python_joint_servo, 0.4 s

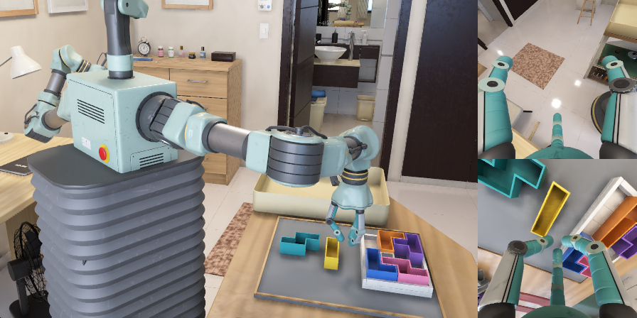R joints 53 96 -62 111 -120 97 -138, 315 -535 91, 1 -1 -100, 58 -81 1, 16, tips 0 -16 147, 14 8 146, -14 8 147. L joints -21 56 77 112 -119 119 -129, 312 539 272, 75 -34 -56, -15 -92 35, 142, tips 0 82 147, 71 -41 147, -71 -41 147. Torso joints 330. Base. Camera -563 -1094 655, 63 69 -34, 74 -67 2
right.servo_j([0.928, 1.668, -1.077, 1.942, -2.092, 1.689, -2.412])
right.gripper.move(0.016)
right.move_thumb(0.000, -0.016, 0.147)
right.move_index(0.014, 0.008, 0.146)
right.move_middle(-0.014, 0.008, 0.147)
left.servo_j([-0.367, 0.980, 1.343, 1.955, -2.079, 2.083, -2.249])
left.gripper.move(0.142)
left.move_thumb(0.000, 0.082, 0.147)
left.move_index(0.071, -0.041, 0.147)
left.move_middle(-0.071, -0.041, 0.147)
torso.move(0.330)
base.move(0.000, 0.000, 0.000)

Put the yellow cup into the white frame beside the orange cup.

right.servo_j([0.899, 1.630, -1.091, 2.101, -2.141, 1.661, -2.202])
right.gripper.move(0.017)
right.move_thumb(0.000, -0.016, 0.146)
right.move_middle(-0.015, 0.008, 0.146)
